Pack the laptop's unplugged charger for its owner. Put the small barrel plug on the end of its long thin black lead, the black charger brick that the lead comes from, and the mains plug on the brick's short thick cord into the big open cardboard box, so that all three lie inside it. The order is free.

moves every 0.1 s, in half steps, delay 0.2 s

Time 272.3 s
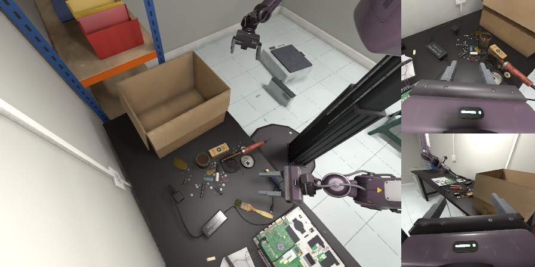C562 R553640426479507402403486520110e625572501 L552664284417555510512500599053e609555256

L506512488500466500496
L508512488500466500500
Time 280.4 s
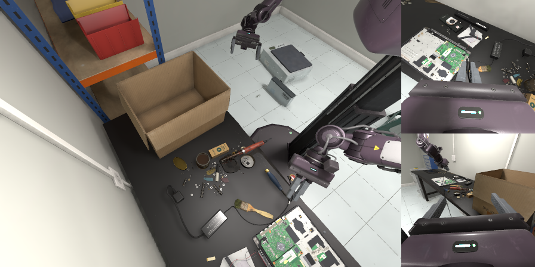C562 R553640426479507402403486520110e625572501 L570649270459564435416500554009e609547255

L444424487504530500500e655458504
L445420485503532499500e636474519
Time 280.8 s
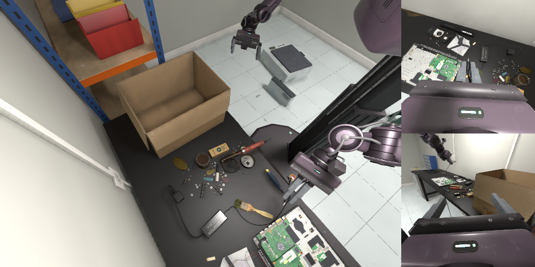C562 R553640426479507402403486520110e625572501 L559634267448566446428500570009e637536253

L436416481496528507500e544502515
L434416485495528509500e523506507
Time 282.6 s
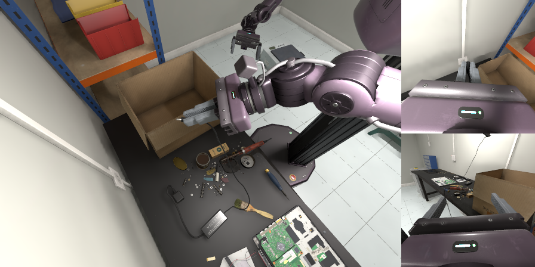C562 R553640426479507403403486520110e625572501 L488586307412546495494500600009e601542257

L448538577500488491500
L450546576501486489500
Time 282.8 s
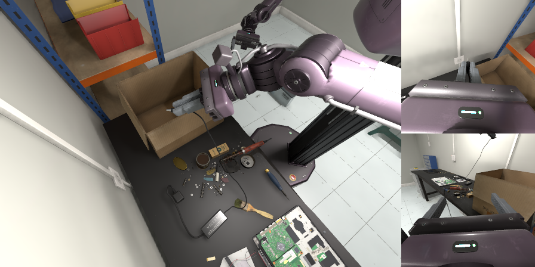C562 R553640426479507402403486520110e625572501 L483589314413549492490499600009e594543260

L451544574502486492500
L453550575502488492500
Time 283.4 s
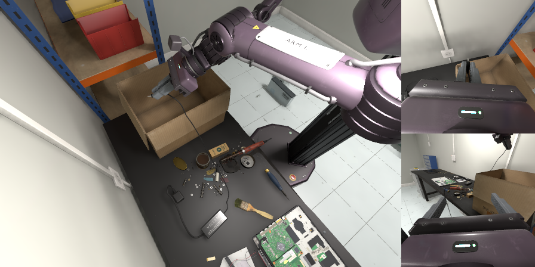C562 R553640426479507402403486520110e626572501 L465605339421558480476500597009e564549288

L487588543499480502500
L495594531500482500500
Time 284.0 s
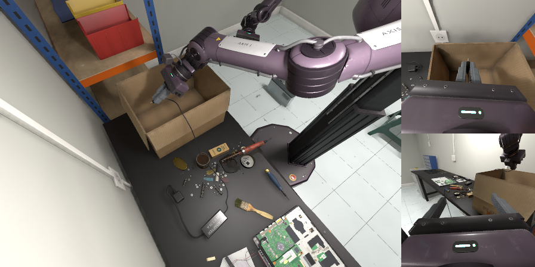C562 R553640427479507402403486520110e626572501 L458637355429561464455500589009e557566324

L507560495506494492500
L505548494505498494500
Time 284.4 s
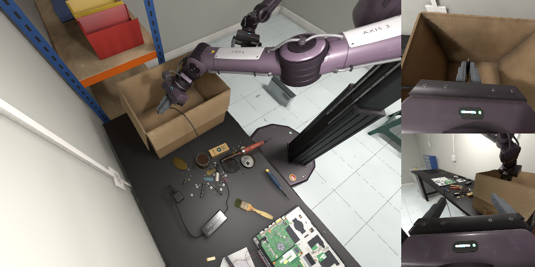C562 R553640427479507402403486520110e626572501 L459653355437568463449500586009e559572336

L506516496501500498521
L505506494
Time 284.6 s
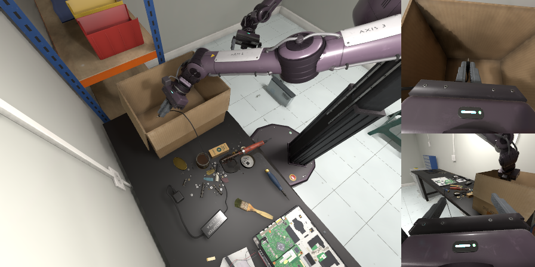C562 R553640427479507402403486520110e626572501 L459657355438569463449500586009e560573339

hold
L506496496
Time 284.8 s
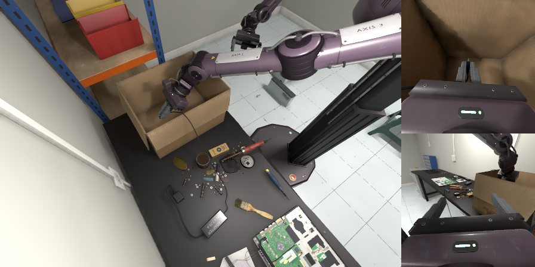C562 R553640427479507402403486520110e626572501 L459659355438569463449501586009e562574342

hold
hold
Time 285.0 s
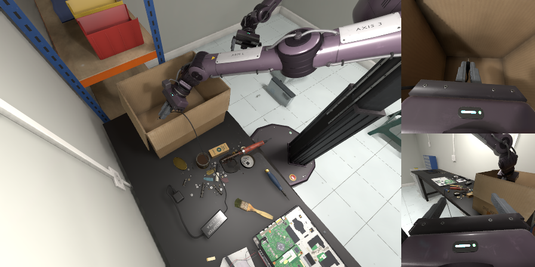C562 R553640427479507402403486520110e626572501 L459660355439569463448501586015e562575344

hold
hold
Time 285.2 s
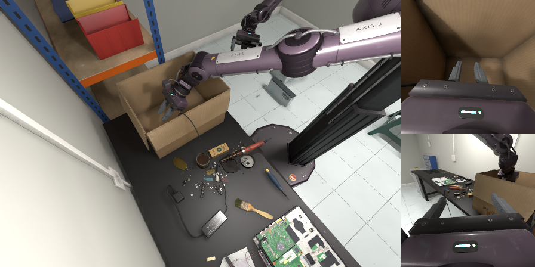C562 R553640427479507402403486520110e626572501 L459660355439570463449500586030e562575344

hold
hold
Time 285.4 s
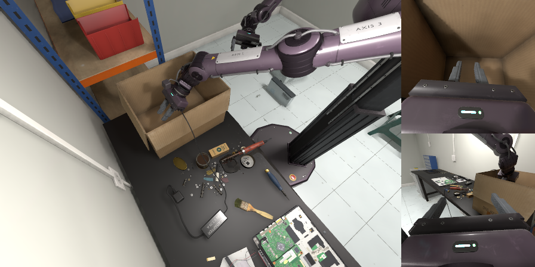C562 R553640427479507402403486520110e626572501 L459660355439570463449500586030e562575344

hold
hold
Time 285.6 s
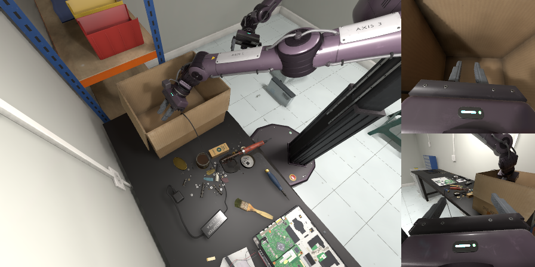C562 R553640427479507402403486520110e626572501 L459660355439569463449500586030e562575344

hold
hold
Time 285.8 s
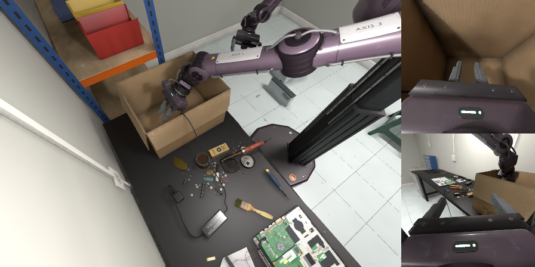C562 R553640427479507402403486520110e626572501 L459660355439569463449500586030e562575344

hold
hold
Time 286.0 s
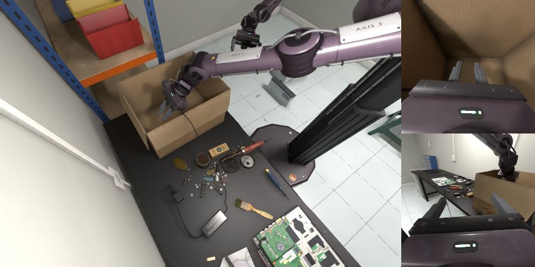C562 R553640427479507402403486520110e626572501 L459660355439569463449500586030e562575344

hold
hold
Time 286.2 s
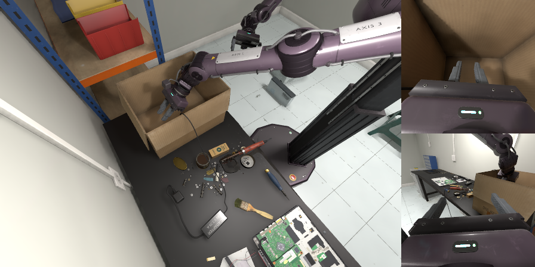C562 R553640427479507402403486520110e626572501 L459660355439569463449500586030e562575344

hold
hold
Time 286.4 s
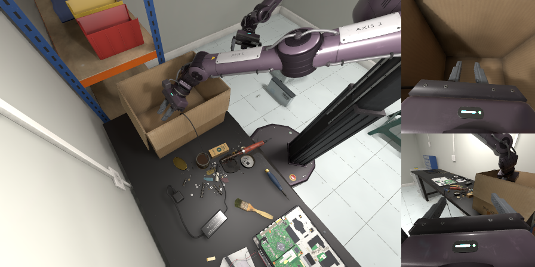C562 R553640427479507402403486520110e626572501 L459660355439569463449500586030e562575344

hold
hold
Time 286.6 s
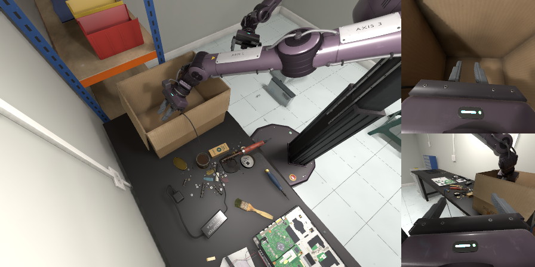C562 R553640427479507402403486520110e626572501 L459660355439569463449500586030e562575344

hold
hold
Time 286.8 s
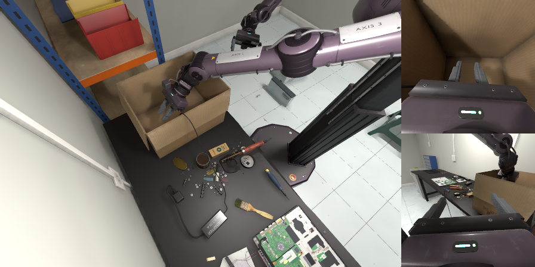C562 R553640427479507402403486520110e626572501 L459660355439569463449500586030e562575344

hold
hold
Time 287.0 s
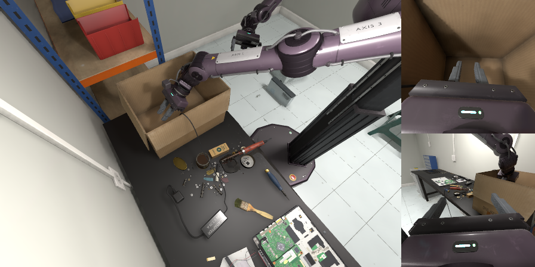C562 R553640427479507402403486520110e626572501 L459660355439569463449500586030e562575344

hold
hold
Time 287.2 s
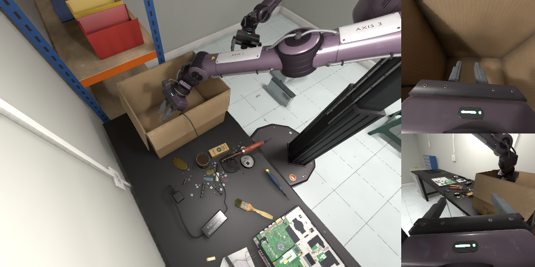C562 R553640427479507402403486520110e626572501 L459660355439569463449500586030e562575344

hold
L506488496
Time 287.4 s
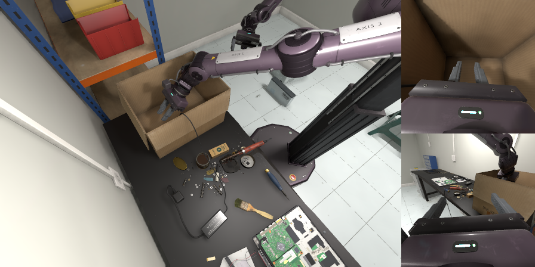C562 R553640427479507402403486520110e626572501 L459660355439569463449500586030e562575344

L506476496
L507460495
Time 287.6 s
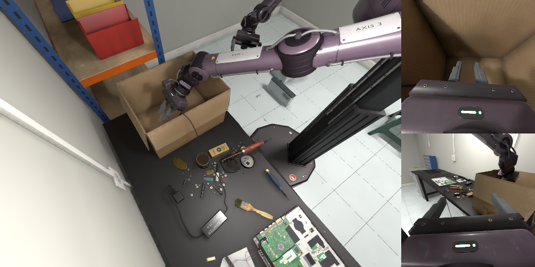C562 R553640427479507402403486520110e626572501 L459660355439569463449500586030e562575344

L505444494
L504424493499498502500
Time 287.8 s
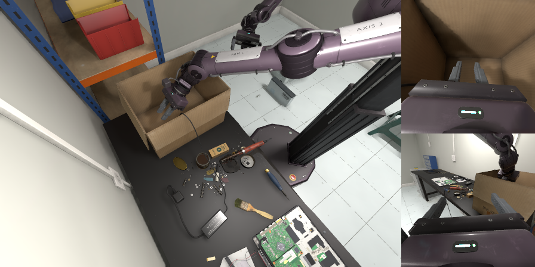C562 R553640427479507402403486520110e626572501 L459658356438569463449500586030e561574341

L506410492498498504500
L511408483497498505500
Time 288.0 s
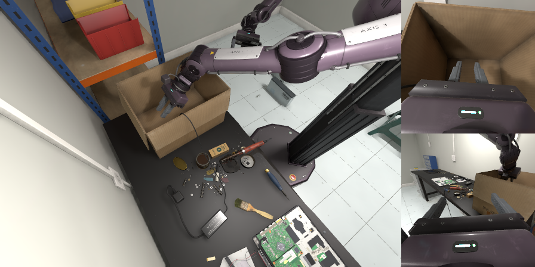C562 R553640427479507402403486520110e626572501 L459652355438569463449500586030e559571335

L517414471497496505504
L525430454497496505500
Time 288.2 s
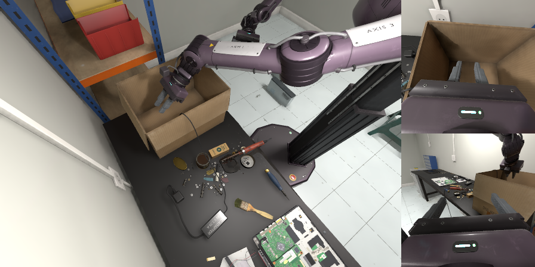C562 R553640427479507402403486520110e626572501 L459640354437568462448500585030e556565325

L536452438498496504508
L544478421
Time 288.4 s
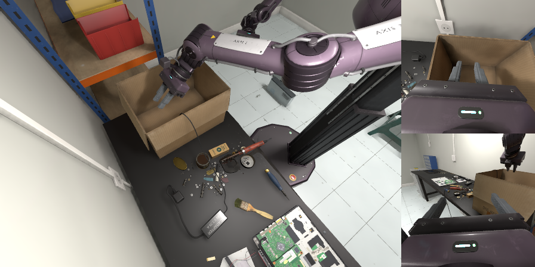C562 R553640427479507402403486520110e626572501 L461633352436566461447500585030e556564322

L551496412498498499504
L554508406
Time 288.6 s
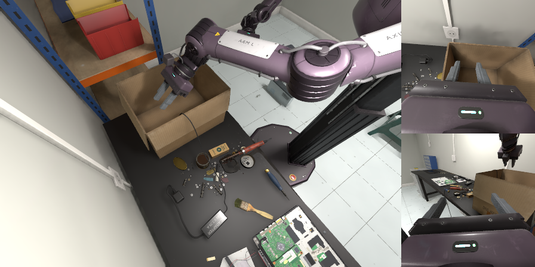C562 R553640427479507402403486520110e626572501 L464627346436565459446500584038e557563313

L555514409500498500503
L557522410500496500500
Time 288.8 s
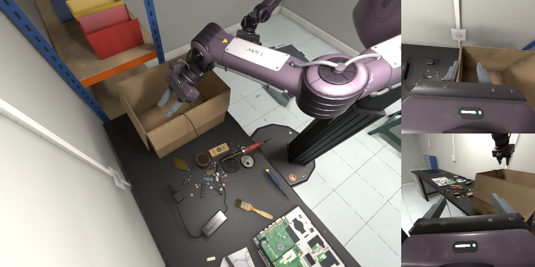C562 R553640427479507402403486520110e626572501 L470627336436565459446500584042e560563303

L556524412500498500504
L555528413500498500500
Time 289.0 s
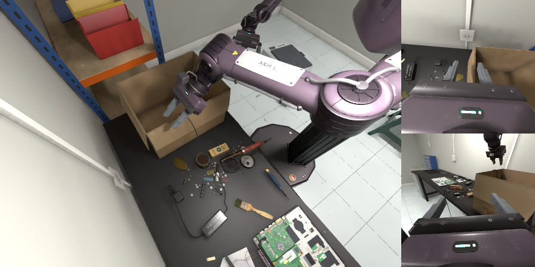C562 R553640426479507402403486520110e626572501 L476628326436565458446500584045e564562293

L554530415500496500504
L553536417500496500500
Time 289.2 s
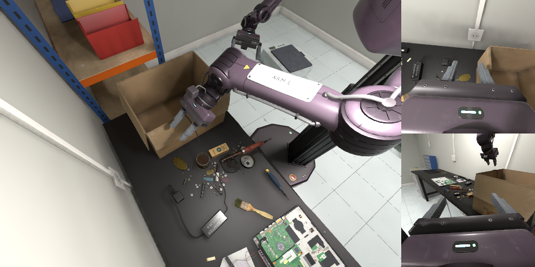C562 R553640426479507402403486520110e626572501 L482631317436564458445500583049e570561284

L555540418500494500504
L554542420501494498500
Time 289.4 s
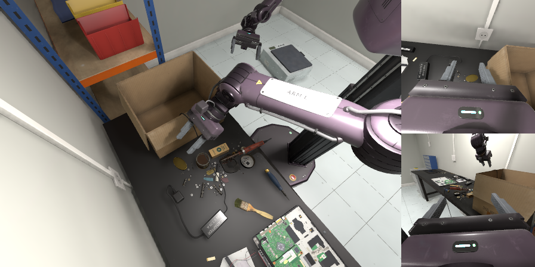C562 R553640426479507402403486520110e626572501 L487634307437564457444500583053e575560277

L552546423501494498504
L551548425501494498500
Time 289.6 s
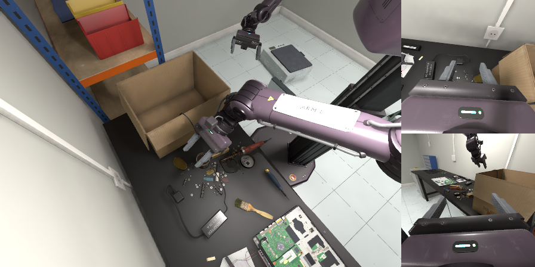C562 R553640426479507402403486520110e626572501 L493639298438564456442500581057e581558271

L552552428501494498503
L552556428500494500500
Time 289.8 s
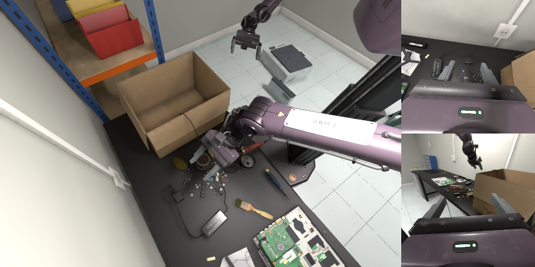C562 R553640426479507402403486520110e626572501 L499644289439565454440500580061e586556267

L550560431500494500504
L548566437501494498500
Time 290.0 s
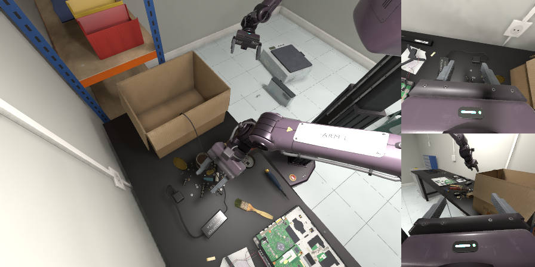C562 R553640426479507402403486520110e625572501 L506652279441566453438500578064e591556263

L546570440501494498500
L539574450503496499500
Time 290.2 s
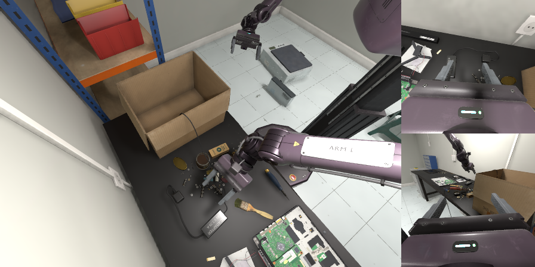C562 R553640426479507402403486520110e625572501 L510657274442566452436500577068e592556263

L530574459e482528518
L520564474501500498500
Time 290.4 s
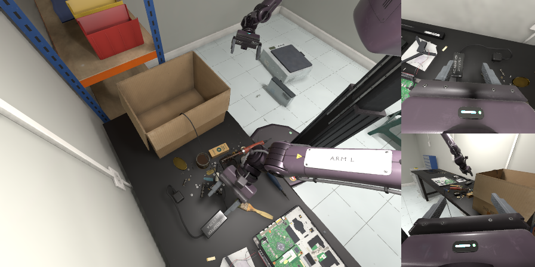C562 R553640426479507402403486520110e625572501 L515665267444566451434500575068e593557263

L512550486501500498503
L510538494
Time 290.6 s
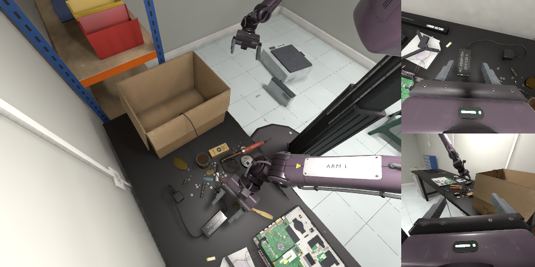C562 R553640426479507402403486520110e625572501 L518674262444567451434500575068e591560265

L505522498501502498500
hold
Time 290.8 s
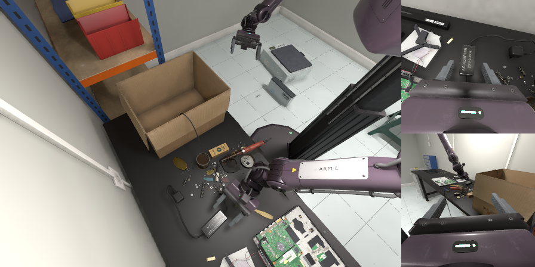C562 R553640426479507402403486520110e625572501 L519680260445568451434500575068e589564267

L503500499500500500500
hold
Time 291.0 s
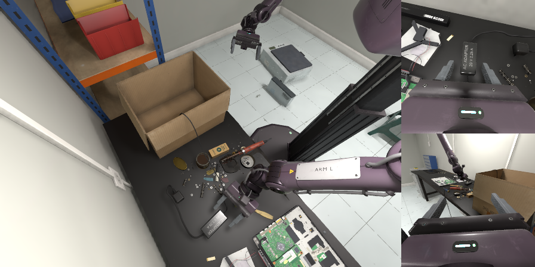C562 R553640426479507402403486520110e625572501 L519683260445568452434500575068e589565268

hold
hold
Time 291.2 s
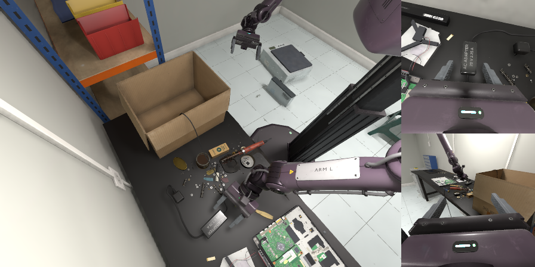C562 R553640426479507402403486520110e625572501 L520683260445568452434500575071e589566268

hold
L502504501
L499512497501500498500
L496520496
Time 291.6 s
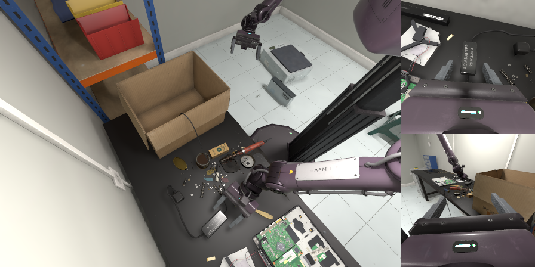C562 R553640426479507402403486520110e625572501 L520683259445568452434500575071e589566268

L494526495504500497500
L495530493504500497500
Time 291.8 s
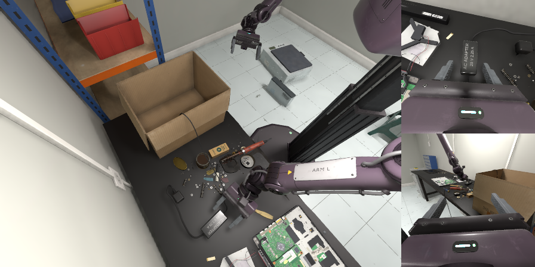C562 R553640426479507402403486520110e625572501 L519685259446569452434500575071e588567269

L495528493504500497500
L496522496
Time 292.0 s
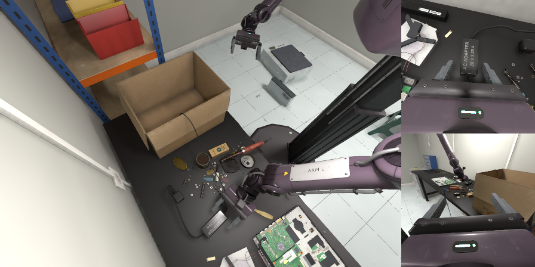C562 R553640426479507402403486520110e625572501 L518689258446570453434500575071e587569270

L497514496501500498500
L500506500
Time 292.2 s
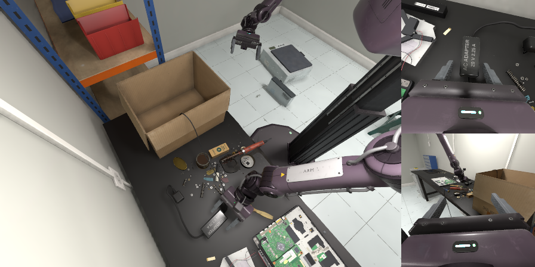C562 R553640426479507402403486520110e625572501 L517692257447571454434500575071e586571272

hold
hold
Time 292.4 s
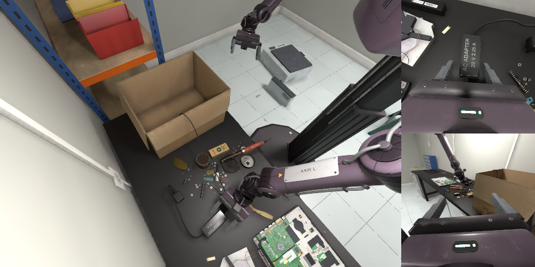C562 R553640426479507402403486520110e625572501 L517694257447572454434500575071e586573274

L502498501500500500460
L502498501500500500460
L502498501500500500460
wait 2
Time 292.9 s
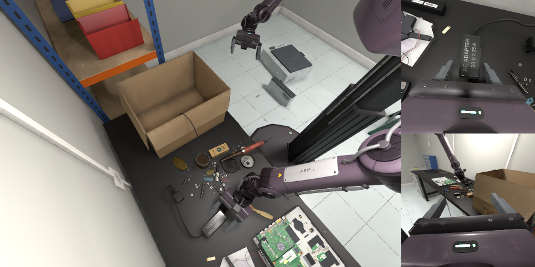C562 R553640426479507402403486520110e626572501 L517694257448572454434500575071e586573274

L502496501500500500460
L503496499500500500460
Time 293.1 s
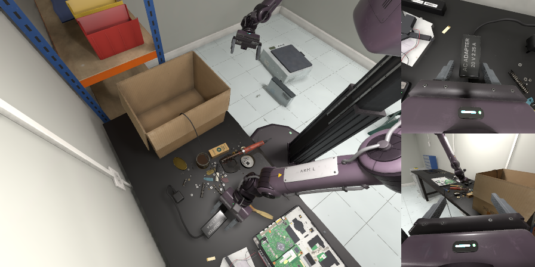C562 R553640426479507402403486520110e626572501 L517694257448572454434500575060e586573274

L502498501500500500490
L502498501500500500490
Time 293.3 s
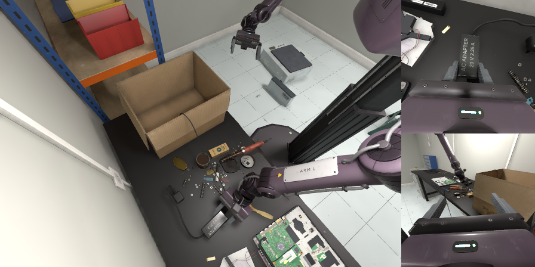C562 R553640426479507402403486520110e626572501 L517694257448572454434500575045e586573274

L502498501500500500490
hold
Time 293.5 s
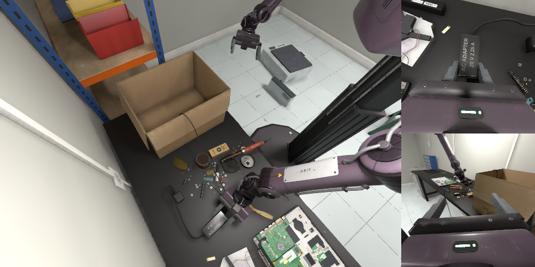C562 R553640426479507402403486520110e625572501 L517694257448572454434500575045e586573274

hold
hold
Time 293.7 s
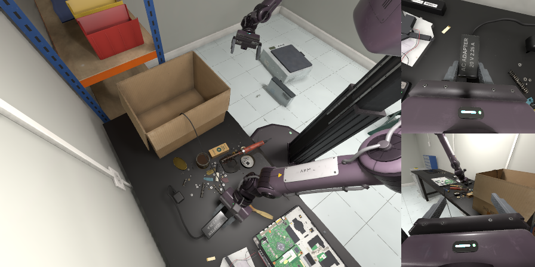C562 R553640426479507402403486520110e625572501 L517694257448572454434500575044e586573274

hold
L502488501499500502500
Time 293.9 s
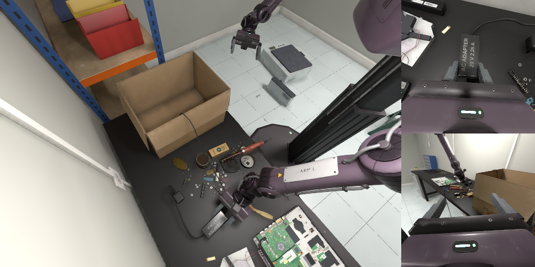C562 R553640426479507402403486520110e625572501 L517694257448572454434500575044e586573274

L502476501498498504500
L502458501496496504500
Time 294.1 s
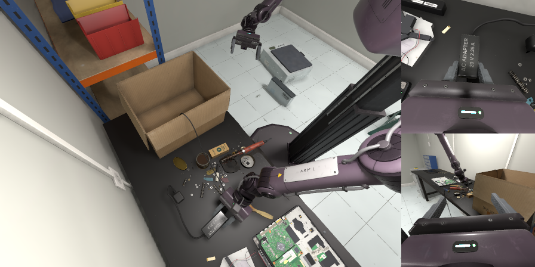C562 R553640426479507402403486520110e625572501 L517694257448572454434500575044e586573274

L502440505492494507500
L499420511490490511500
